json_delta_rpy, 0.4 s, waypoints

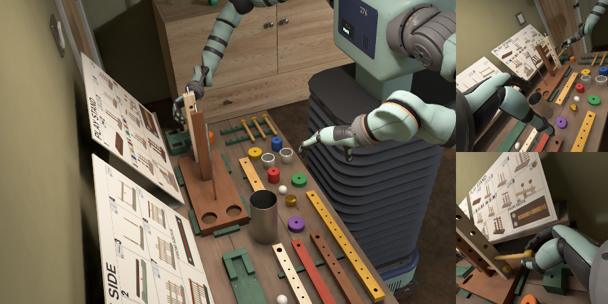R 548 -171 107, 3 96 -28, 100 -3 0, 13, tips 13 25 104, 18 50 105, 4 51 105. L 327 313 262, 2 -31 -95, -88 45 -16, 81, tips 13 10 103, 18 -89 104, 3 -90 105. Base. Camera 691 941 882, -18 -75 -64, -95 30 -9

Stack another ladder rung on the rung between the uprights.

{"right": {"position": {"x": -0.4, "y": 9.1, "z": 0.0}, "rotation": {"roll": 0.0, "pitch": 0.1, "yaw": 0.0}, "grip": 0.00, "thumb": {"thumb_x": 0.0, "thumb_y": 6.0, "thumb_z": -2.0}, "index": {"index_x": -1.0, "index_y": -3.0, "index_z": -1.0}, "middle": {"middle_x": 0.0, "middle_y": -3.0, "middle_z": -2.0}}, "left": {"position": {"x": 0.1, "y": -0.1, "z": 0.0}}, "base": {"forward": 0.1, "left": -0.1, "turn_left": 0.0}}
